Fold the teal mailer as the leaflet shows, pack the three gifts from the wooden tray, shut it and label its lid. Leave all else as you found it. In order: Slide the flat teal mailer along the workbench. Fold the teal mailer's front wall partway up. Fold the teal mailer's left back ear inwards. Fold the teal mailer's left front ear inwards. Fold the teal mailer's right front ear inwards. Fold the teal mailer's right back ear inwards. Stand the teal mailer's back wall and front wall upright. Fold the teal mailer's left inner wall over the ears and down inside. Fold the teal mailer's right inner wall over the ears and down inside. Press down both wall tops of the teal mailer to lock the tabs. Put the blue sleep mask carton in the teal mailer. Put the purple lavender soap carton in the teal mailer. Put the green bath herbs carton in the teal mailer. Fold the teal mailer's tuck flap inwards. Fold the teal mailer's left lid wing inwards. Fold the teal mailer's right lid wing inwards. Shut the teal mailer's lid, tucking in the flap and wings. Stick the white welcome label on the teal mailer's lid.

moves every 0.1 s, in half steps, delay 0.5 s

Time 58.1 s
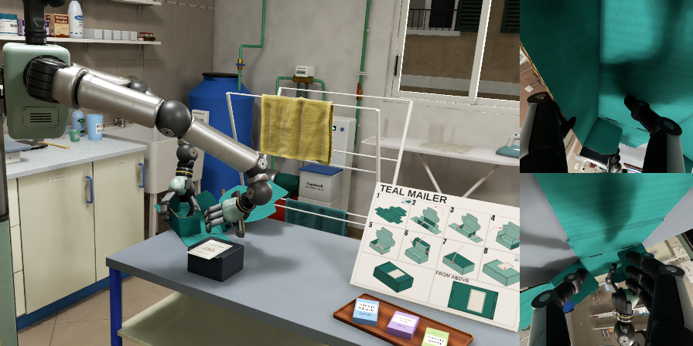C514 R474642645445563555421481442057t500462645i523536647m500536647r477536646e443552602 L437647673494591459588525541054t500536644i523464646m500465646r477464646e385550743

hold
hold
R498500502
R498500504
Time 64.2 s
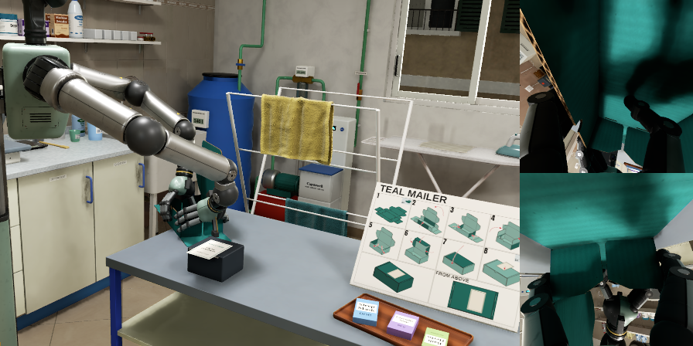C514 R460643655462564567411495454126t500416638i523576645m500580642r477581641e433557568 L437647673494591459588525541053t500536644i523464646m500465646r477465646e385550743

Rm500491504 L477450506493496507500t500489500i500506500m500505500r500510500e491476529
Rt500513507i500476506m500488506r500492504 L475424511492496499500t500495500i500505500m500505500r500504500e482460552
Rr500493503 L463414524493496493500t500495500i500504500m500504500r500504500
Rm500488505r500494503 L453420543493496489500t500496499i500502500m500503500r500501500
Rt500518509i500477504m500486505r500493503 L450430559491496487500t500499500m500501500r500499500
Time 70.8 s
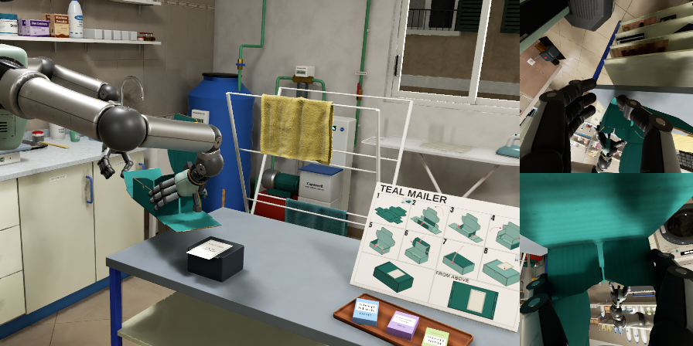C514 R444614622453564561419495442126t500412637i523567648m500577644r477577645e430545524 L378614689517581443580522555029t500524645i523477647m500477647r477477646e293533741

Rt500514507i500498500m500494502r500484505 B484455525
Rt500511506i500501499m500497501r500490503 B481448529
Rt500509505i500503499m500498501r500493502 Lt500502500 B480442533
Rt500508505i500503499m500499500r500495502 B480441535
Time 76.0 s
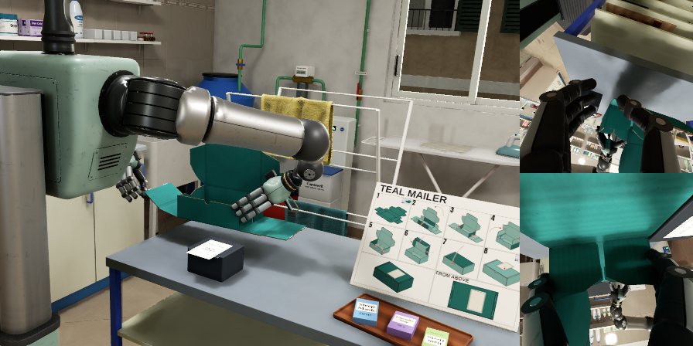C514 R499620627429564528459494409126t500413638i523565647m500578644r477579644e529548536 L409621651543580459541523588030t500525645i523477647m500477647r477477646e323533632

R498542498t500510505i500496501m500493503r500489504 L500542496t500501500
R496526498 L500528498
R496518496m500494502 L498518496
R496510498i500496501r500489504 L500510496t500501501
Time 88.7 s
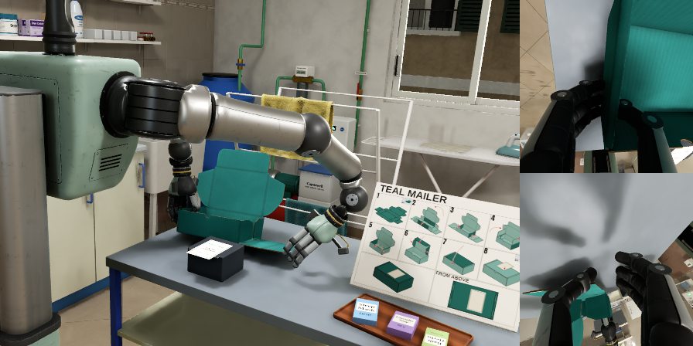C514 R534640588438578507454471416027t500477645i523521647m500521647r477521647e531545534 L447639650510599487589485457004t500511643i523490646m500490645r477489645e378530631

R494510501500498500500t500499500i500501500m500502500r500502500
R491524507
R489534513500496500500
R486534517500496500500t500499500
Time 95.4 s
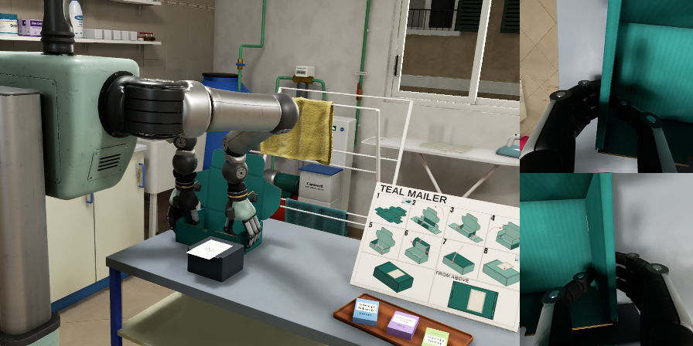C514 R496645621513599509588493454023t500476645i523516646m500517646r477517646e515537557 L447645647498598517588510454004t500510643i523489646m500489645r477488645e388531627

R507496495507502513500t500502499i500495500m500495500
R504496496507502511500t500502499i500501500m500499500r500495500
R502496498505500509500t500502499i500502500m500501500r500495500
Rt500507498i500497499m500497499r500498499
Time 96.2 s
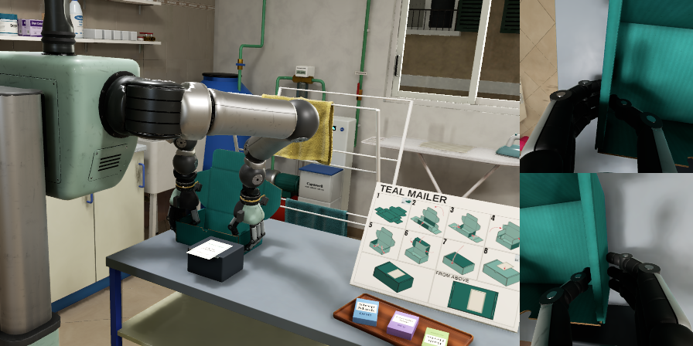C514 R498645620494598519587515454019t500472646i523510647m500509647r477508647e526539544 L447645647498598517588510454004t500510643i523489646m500489645r477488645e388531627

Rt500521491i500488495m500488495r500488495
Rm500488495r500488495
R496498500503500508500
R496498500507500513500
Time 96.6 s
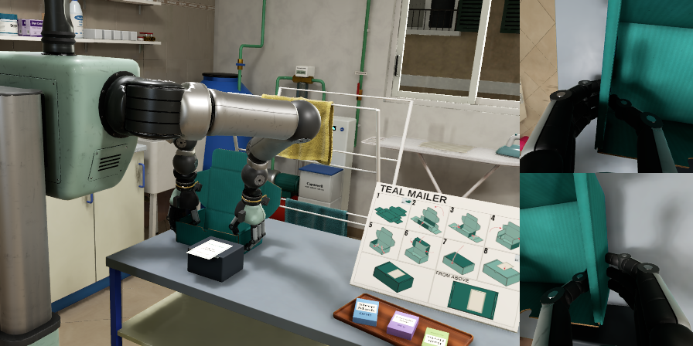C514 R498645620493598520587515454007t500481643i523505645m500505645r477506645e526539544 L447645647498598517588510454004t500510643i523489646m500489645r477488645e388531627

hold
R496496500504500504500
hold
hold
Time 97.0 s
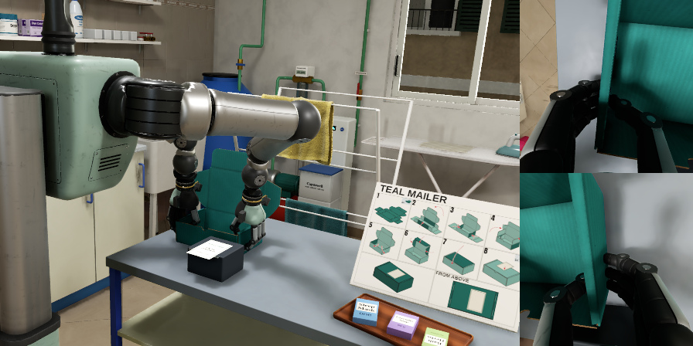C514 R498645620491598520587517454005t500482643i523504645m500504645r477505645e527539543 L447645647498599517588510454004t500510643i523489646m500489645r477488645e388531627

R492502501495500491500t500515494i500493497m500492497r500492497e483492528 L496508496t500489495i500510496m500510496r500509496
R488506503492500483500t500504498i500498499m500498499r500498499 L494510495498502498500t500497499i500503499m500503499r500503499
R486506503490500479500t500499500i500500499m500501500r500501500 L492512495496502496500t500501500i500499500m500499500r500499500
R486506503488502479500i500500499 L490514495496502496500
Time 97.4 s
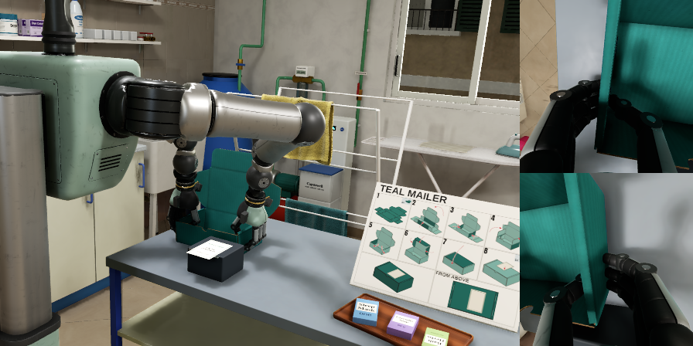C514 R498645620488597523586522454005t500482643i523503645m500504645r477504645e528540540 L447645647498598517588510454004t500510643i523489646m500489645r477488645e388531627

R484510502488502479500t500498500i500500499m500500499 L490514495496502496500t500501500i500499500m500499500r500499500
R486512501488500479500t500498500r500500499 L490512495t500501500i500499500m500499500r500499500
R488510501t500496500i500502500m500502500r500503500 L494508495498500498500t500503500i500497500m500497500r500497500
R490508499496500496500t500492501i500510501m500510501r500511501 Lt500510501i500491500m500491500r500491500
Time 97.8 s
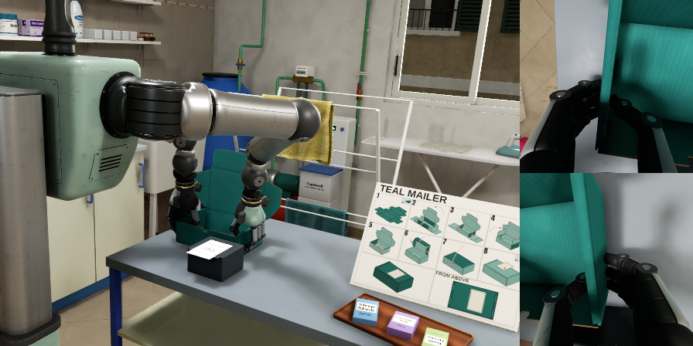C514 R498646620498598518588511453006t500482643i523505645m500506646r477506645e524538547 L447645647500599517588508453005t500511643i523489646m500488645r477488645e387531628

Rt500492501i500516501m500516501r500516501 Lt500514501i500489500m500489501r500490501
Ri500518501m500517501r500515501 Lt500511501i500492500m500492501r500493501
R500498498t500497501i500510501m500510501r500508501 Lt500506501m500497501r500497501
Rt500499501i500503501m500503501 L498496498
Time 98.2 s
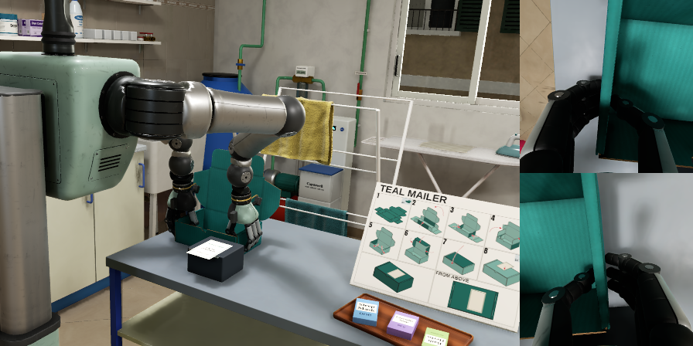C514 R496647620511599510588495452010t500479643i523507645m500507645r477508645e517538556 L446647646502599515588506453009t500513643i523486646m500486645r477485646e384532629

Rt500501501
Rt500502500m500499500
R500498498t500503500
R500498496
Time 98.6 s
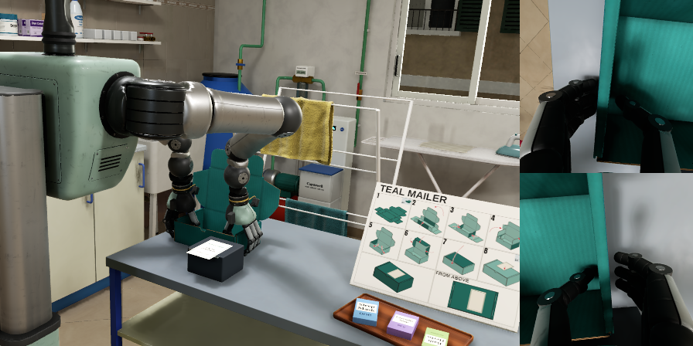C514 R495648620511599510588495452033t500472644i523524646m500523646r477523646e516538556 L446647646502599515588505453030t500524644i523477646m500477646r477477646e384532629

hold
hold
hold
R496492500504500504500 L496492500497500494500
R496482500507500511500 L496482502493500487500
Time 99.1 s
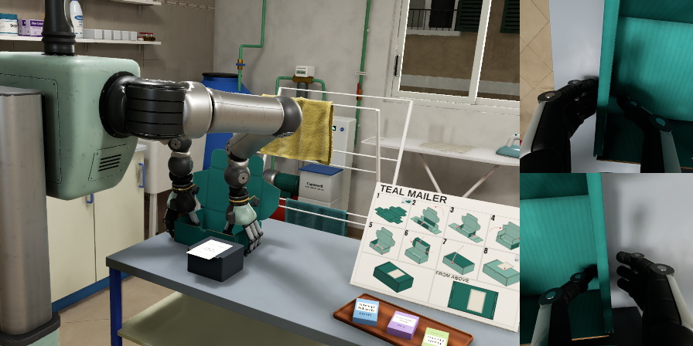C514 R496648620511599510588495452032t500474645i523523647m500523647r477523647e516538556 L446647646502599515588505453030t500525645i523477646m500477646r477477647e384532629

R496466500507500513500 L494462503493500487500
R496450498505500511500 L494448499495500489500
R496438498503500506500 L496436500
R500432498502500502500 L496432500
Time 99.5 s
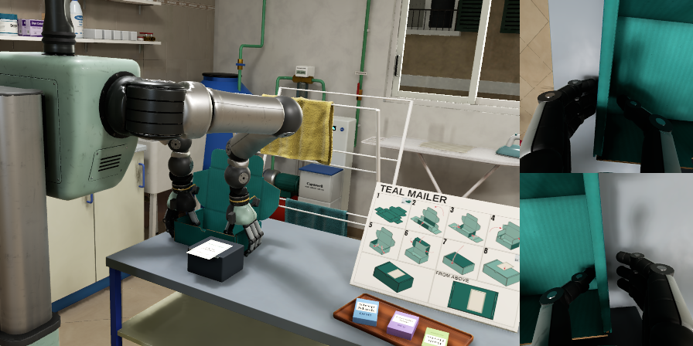C514 R495648620510599510588496452030t500475645i523523647m500523647r477523647e517538555 L446647646504599514588503453030t500525645i523477646m500477646r477477647e383532630

R510444499504500498500 L491446509502500498500
R524464497506500497500 L484468522507500495500
R530484497506500497500 L481488526509500495500
R526498499506500497500 L482500520506498497500
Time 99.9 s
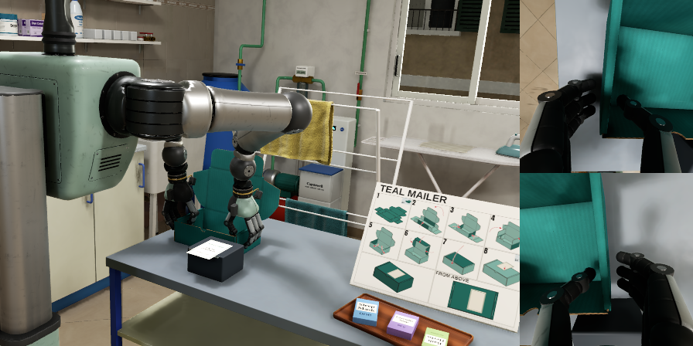C514 R495638620503599515588505452030t500475645i523523647m500523647r477523647e522533550 L446637646511599510588495453030t500525645i523477646m500477646r477477647e374525633

R514510497504500496500 L489512511504498498500
R506518497 L494520501
R500522498 L498522498
R498524498 L498522498
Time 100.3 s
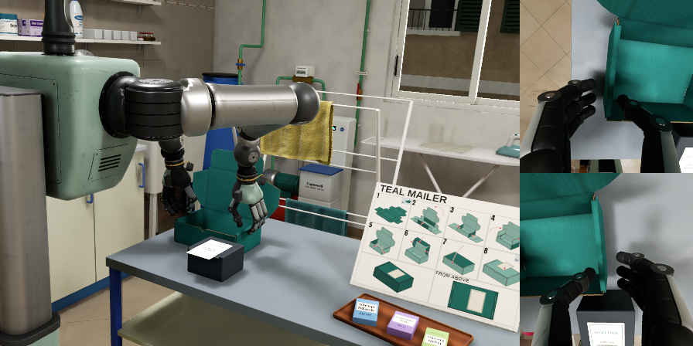C514 R499629620504598519588505453030t500475645i523523647m500523647r477523647e526529545 L443629650514598514588495452030t500525645i523477646m500477646r477477647e369520634

R500524498 L496524500
R502528496 L494528501
R502528496 Lt500502502
Rt500498502 Lt500503503
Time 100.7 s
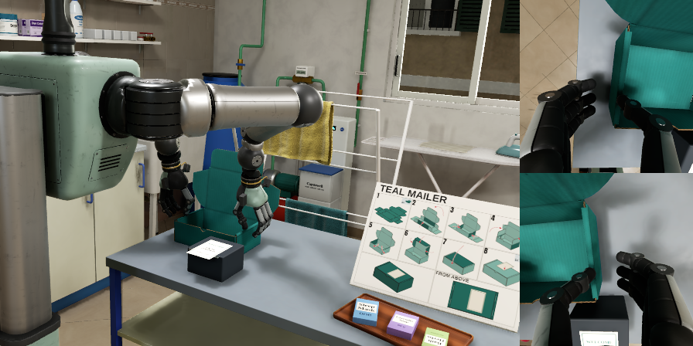C514 R502632620505598521588505453030t500475645i523523647m500523647r477523647e526530544 L442632652515598516588494453029t500524644i523477646m500477646r477477647e368522634

Rt500497503 Lt500504503
hold
Rt500496504 Lt500504503
R505520494t500493504i500502500m500503500r500502500 L494522499t500508503i500498500m500497500r500497500
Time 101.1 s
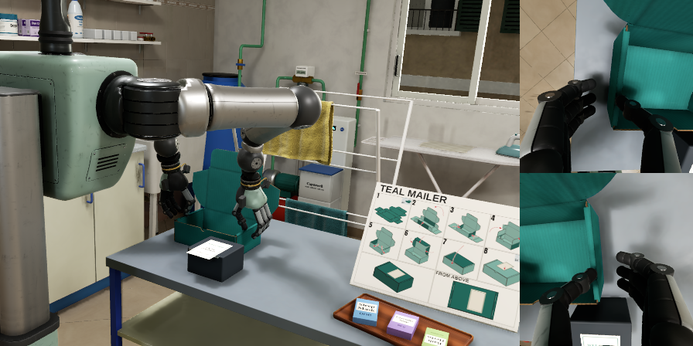C514 R501633621504597523588507453028t500477643i523523647m500523647r477523647e526531544 L443632652517597516588493453028t500523643i523477646m500477646r477477647e368523634

R505508494t500488503i500506500m500506500r500506500 L494510501t500512503i500494500m500494500r500494500
R505492494t500483503i500509500m500509500r500509500 L492494501t500515503i500493500m500493500r500493500
R505472492t500478501i500511500m500511500r500511500 L492472501t500515503
R505454490498506500500t500476500i500512500m500512500r500512500 L492454499500498502500t500513502
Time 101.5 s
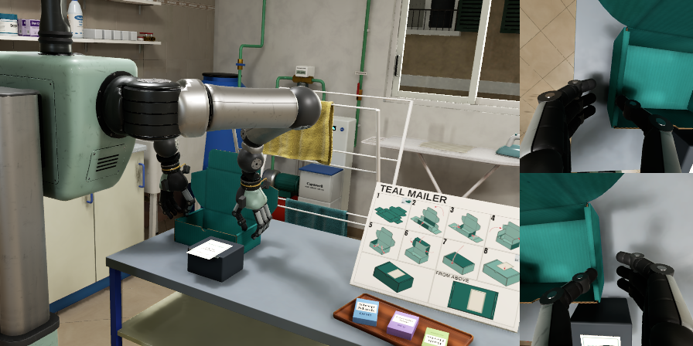C514 R501633621504597523588507453028t500478643i523523647m500523647r477523647e526532544 L442633652517597516588492453028t500523643i523477646m500477646r477477647e367523634

R508456483497532510500t500486499i500512500m500512500r500512500 L484454496492480499500t500502500
R512470477494558519500t500495499i500510500m500509500r500509500 L475468493484458496500t500496498
R521484476493570525500t500501499i500506500m500506500r500506500 L470482497481446494500t500494498
R524492478493572527500t500503499e514510477 L470490501479442494500e469510505
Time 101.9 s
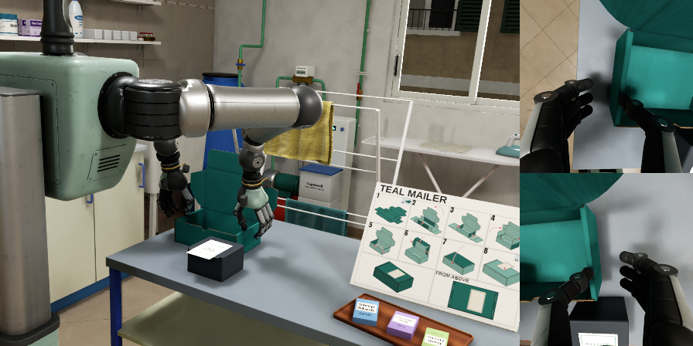C514 R502631620505598521588506453049t500465647i523531647m500531647r477531647e527530543 L441631653515598515588494453045t500534646i523471646m500471646r477471647e366521634

R527494475491574527500 L468494501478442496500
R525494472491574527500 L466492498478442496500
R525494470491574525500 L464492496479442494500t500499500
R525494470493574525500 L464492496479444494500
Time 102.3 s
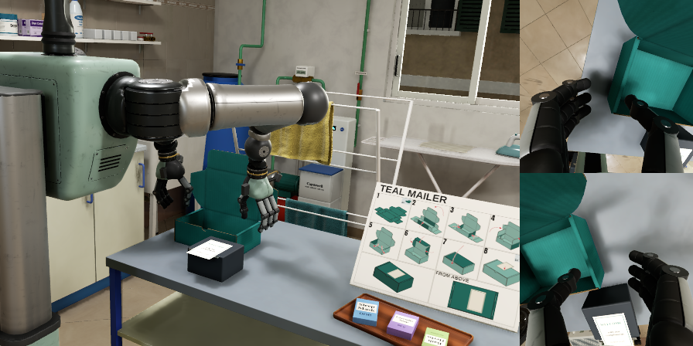C514 R505624616499599517564513425072t500453646i523543647m500542647r477542647e530529538 L437623652514598510597488478048t500535646i523469646m500470646r477470647e360519635

R525494470493574527500 L464492498479444494500
R525494470493574527500 L464492498479442494500
R525496470491572527500 L466492498479442494500
R525496468491572527500 L464492498477442494500
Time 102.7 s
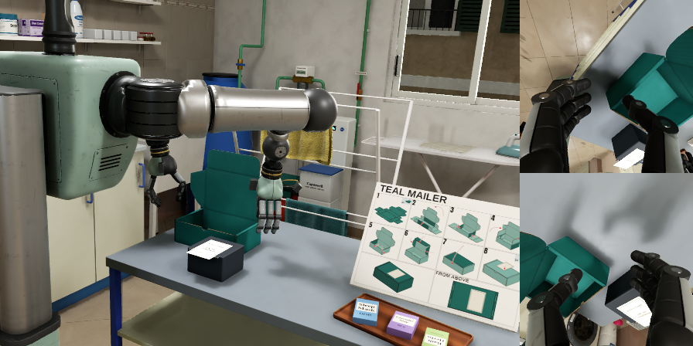C514 R511623611487598514510516402071t500455645i523543647m500543647r477543647e534532530 L430622652517599501596484525046t500533645i523469646m500470646r477470647e350522636

R532496459492572521500 L464492498477442494500
R540496446490566515500 L464492496479442494500e447512488
R555500421485560505500e509494431 L464492496479442494500
R571504399482556496500e510486429 L466490498479444494500
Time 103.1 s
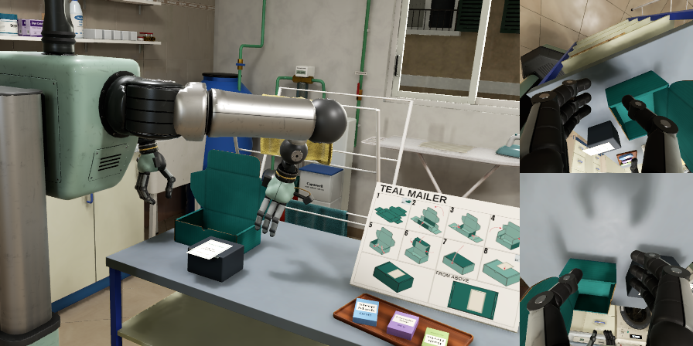C514 R517622604476595519454506411071t500455645i523543647m500543647r477543647e538536518 L423620652523597494575486565045t500533645i523469646m500470646r477470647e338526635

R576506389481552492500 L472492497482456496500
R578506390479552492500 L480496498488468497500
R578506392479550494500 L490498499494482497500
R578508392479550492500 L496500500
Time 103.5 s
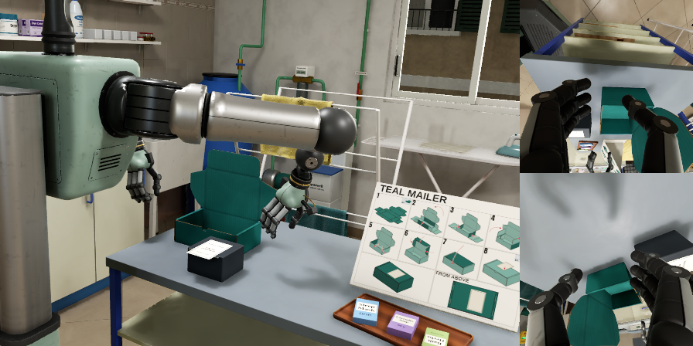C514 R527622592477594524417493445071t500455645i523543647m500543647r477543647e541537503 L416619651532594490539497592045t500532645i523469646m500470646r477470647e325529633

R578508392479552492500
R580508392479550492500
R583518402483540492500
R583530416486530495500
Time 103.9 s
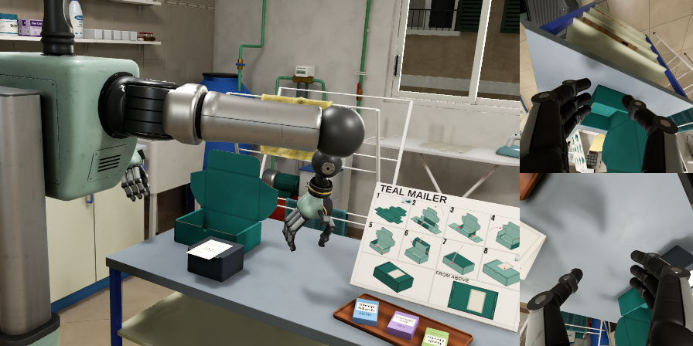C514 R544623568490598516402493483071t500455645i523543647m500543647r477543647e541535486 L411618651537592490514505599045t500532645i523469646m500470646r477470647e317531630

R573536437492518497500
R554532463
R528518483
hold
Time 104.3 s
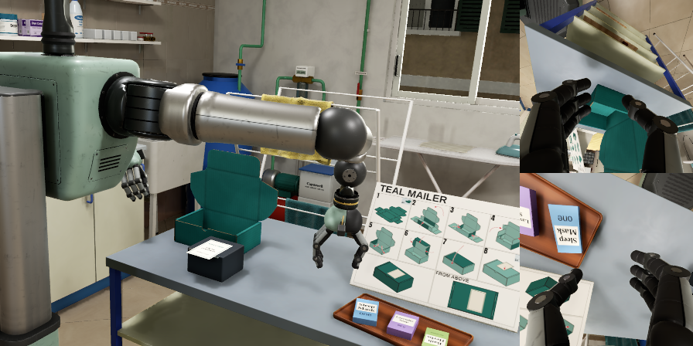C514 R562626545499600504402498519071t500455645i523543647m500543647r477543647e539534477 L411618651537592490514505599045t500532645i523469646m500470646r477470647e317531630

hold
hold
hold
hold
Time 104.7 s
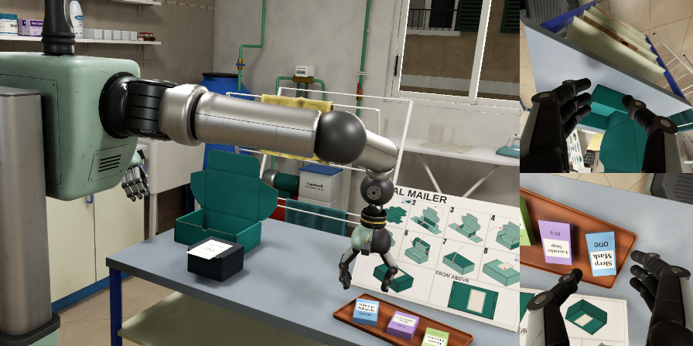C514 R575633536499600501404499527071t500455645i523543647m500543647r477543647e539536476 L412618651537592490514505599045t500532645i523469646m500470646r477470647e317531630

R496498502
hold
hold
hold
R498512500t500501500i500499500m500499500r500499500
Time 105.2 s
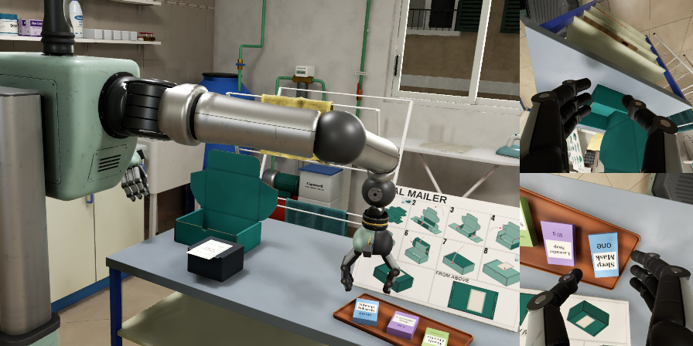C514 R575633536500600501404500527071t500455645i523543647m500543647r477543647e539535476 L411618651537592490514505599045t500532645i523469646m500470646r477470647e317531630

R500528500e506502521
R500544498
R502550500
R500546498
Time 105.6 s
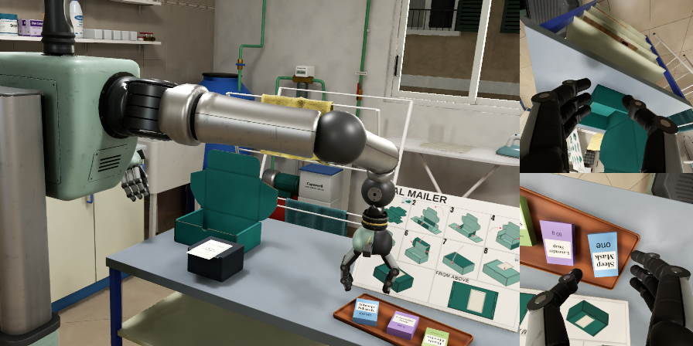C514 R574633536500600501404500527071t500455645i523543647m500543647r477543647e539536476 L411618651537592490514505599045t500532645i523469646m500470646r477470647e317531630

R500532500
R496522500
R496514498
R498506498
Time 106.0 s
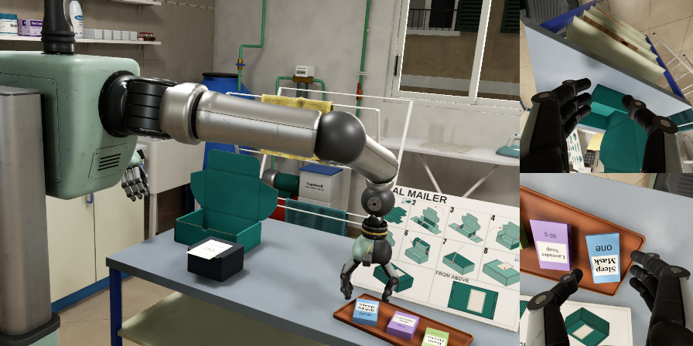C514 R575642536500600500404500527070t500455645i523543647m500543647r477543647e540537480 L411618651537592490514505599045t500532645i523469646m500470646r477470647e317531630

hold
hold
hold
R498500498t500503500i500497500m500497500r500496500
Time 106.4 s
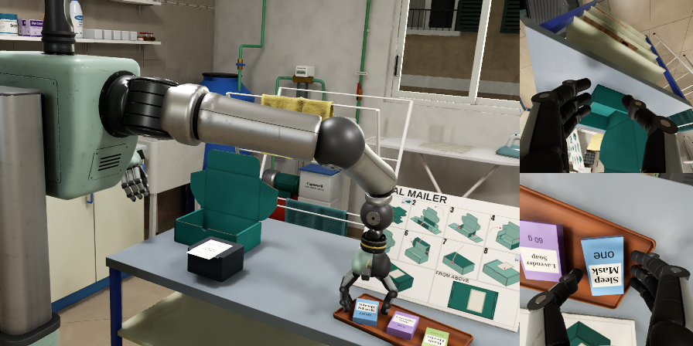C514 R575648536500600501404500527070t500455645i523543647m500543647r477543647e540539482 L411618651537592490514505599045t500532645i523469646m500470646r477470647e317531630

R498496498t500505500i500495500m500495500r500495500
Ri500495500
R498496498498500498500t500505500i500495500m500495500r500495500
Rt500505500i500495500m500495500r500495500
Rt500505500i500495500m500495500r500495500
R498498500t500505500i500495500m500495500r500495500
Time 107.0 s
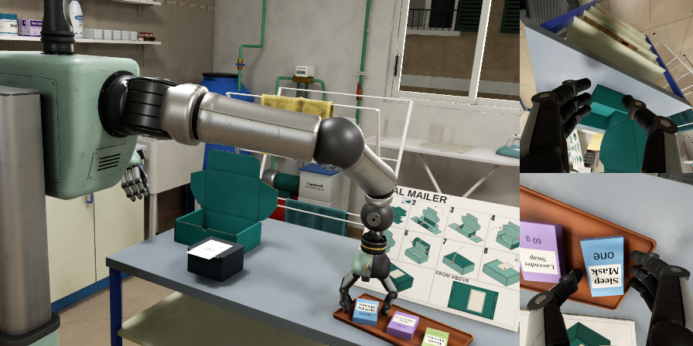C514 R575648536499600501404499526068t500456645i523542647m500542647r477542646e540539482 L411618651537592490514505599045t500532645i523469646m500470646r477470647e317531630

R498498500t500505500i500495500m500495500r500495500
Rt500500499i500499500m500495500r500495500
R498486500t500503500i500499500m500499500r500499500
R498468498t500507499i500498499m500498499r500499500
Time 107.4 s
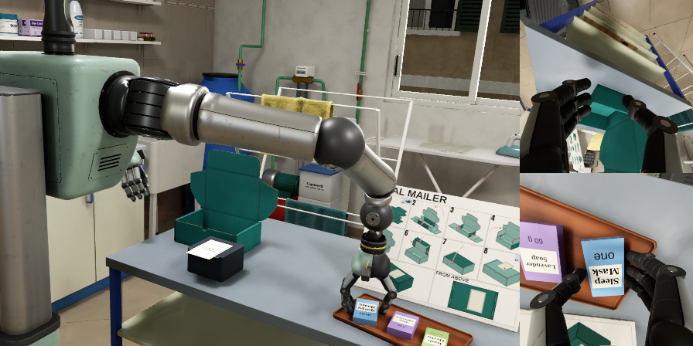C514 R575647536500600500404500526057t500462645i523536647m500536647r477536646e540539482 L411618651537592490514505599045t500532645i523469646m500470646r477470647e317531630

R493448505t500511498i500496499m500497499r500498499
R482432518500502500500
R461432546500504500500i500495499m500495499r500495499
R433446579500508500500
